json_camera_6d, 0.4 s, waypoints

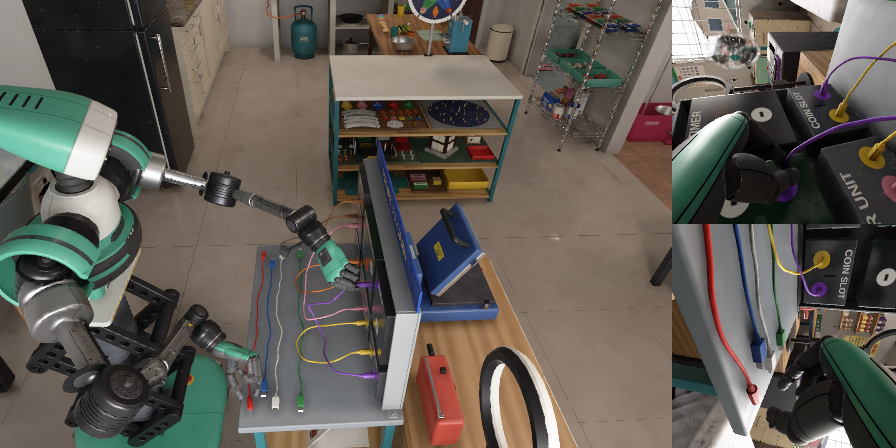R -213 410 1110, 19 97 -18, 98 -16 14, 11, tips 15 28 124, 15 65 126, 6 43 74, -10 40 66, -22 39 60. L 53 158 1175, 75 49 45, -6 -62 78, 0, tips 20 -43 124, 17 -52 125, 6 -45 63, -10 -42 56, -22 -42 51. Base. Camera 1840, 2 -78 -62
{"right": {"position": [-0.213, 0.410, 1.110], "rotation": [-0.103, 0.200, 0.974, 0.977, -0.165, 0.137], "gripper": 0.011, "thumb": [0.015, 0.028, 0.124], "index": [0.015, 0.065, 0.126], "middle": [0.006, 0.043, 0.074], "ring": [-0.010, 0.040, 0.066], "little": [-0.022, 0.039, 0.060]}, "left": {"position": [0.053, 0.158, 1.175], "rotation": [-0.663, 0.608, 0.437, -0.056, -0.623, 0.780], "gripper": 0.000, "thumb": [0.020, -0.043, 0.124], "index": [0.017, -0.052, 0.125], "middle": [0.006, -0.045, 0.063], "ring": [-0.010, -0.042, 0.056], "little": [-0.022, -0.042, 0.051]}, "base": [0.000, 0.000, 0.000]}

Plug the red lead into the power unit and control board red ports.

{"right": {"position": [-0.212, 0.410, 1.111], "rotation": [-0.104, 0.200, 0.974, 0.977, -0.163, 0.138], "gripper": 0.011, "thumb": [0.015, 0.028, 0.124], "index": [0.016, 0.065, 0.125], "middle": [0.005, 0.043, 0.074], "ring": [-0.010, 0.040, 0.065], "little": [-0.021, 0.039, 0.060]}, "left": {"position": [0.052, 0.157, 1.176], "rotation": [-0.665, 0.605, 0.437, -0.054, -0.623, 0.781], "gripper": 0.006, "thumb": [0.015, -0.027, 0.124], "index": [0.015, -0.066, 0.125], "middle": [0.006, -0.044, 0.072], "ring": [-0.010, -0.041, 0.062], "little": [-0.022, -0.041, 0.056]}, "base": [0.000, 0.000, 0.000]}
